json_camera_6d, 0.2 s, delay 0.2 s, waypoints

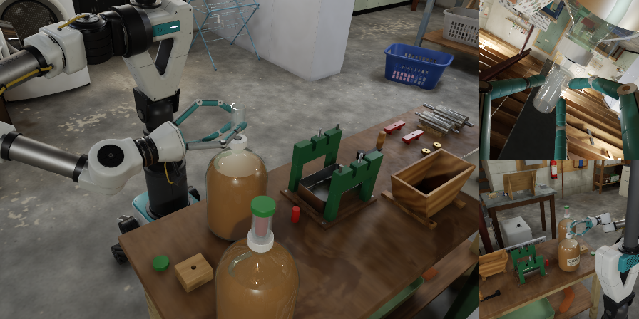R -12 -91 852, 81 -34 47, -58 -49 65, 34, tips 0 -29 199, 17 12 198, -16 12 198. Camera 750, 2 -81 -59
{"arm": {"position": [-0.012, -0.091, 0.852], "rotation": [-0.006, 0.803, 0.597, -0.584, -0.487, 0.649], "gripper": 0.034, "thumb": [0.000, -0.029, 0.199], "index": [0.017, 0.012, 0.198], "middle": [-0.016, 0.012, 0.198]}}

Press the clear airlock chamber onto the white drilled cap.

{"arm": {"position": [-0.012, -0.085, 0.857], "rotation": [0.002, 0.804, 0.594, -0.584, -0.482, 0.654], "gripper": 0.019, "thumb": [0.000, -0.016, 0.196], "index": [0.010, 0.003, 0.195], "middle": [-0.011, 0.003, 0.196]}}
